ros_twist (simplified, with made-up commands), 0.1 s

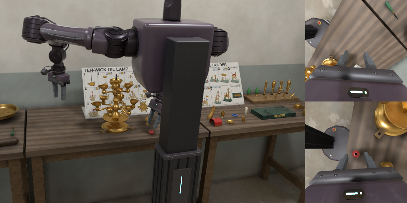R 294 -40 839, -9 33 -94, 97 25 0, 50. L 432 415 974, 0 0 -100, 83 56 0, 48. Base. Camera -1130 516 1536, 87 -34 -35, -34 -94 6

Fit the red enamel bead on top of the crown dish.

right_twist: {linear: {x: 0.000, y: 0.000, z: 0.000}, angular: {x: 0.00, y: 0.00, z: 0.00}}
right_gripper: {position: 0.050}
left_twist: {linear: {x: 0.000, y: 0.000, z: 0.000}, angular: {x: 0.00, y: 0.00, z: 0.00}}
left_gripper: {position: 0.048}
cmd_vel: {linear: {x: 0.000, y: 0.000}, angular: {z: 0.00}}
